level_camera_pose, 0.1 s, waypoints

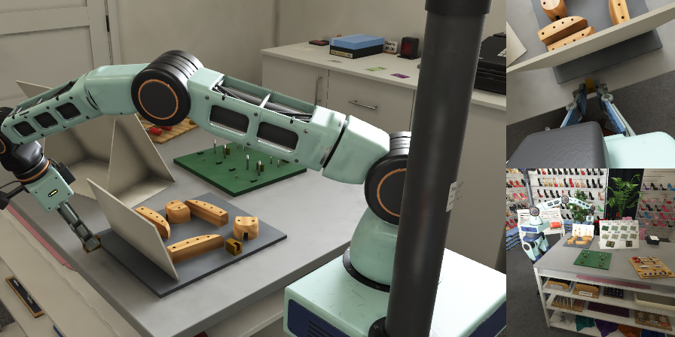R -338 576 954, 34 91 25, 60 -1 -80, 21. Base. Camera 638, 0 40 92, 100 -1 0
R415644488534591525560499420021 B500500500

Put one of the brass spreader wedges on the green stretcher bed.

R412643485534591524559499419012
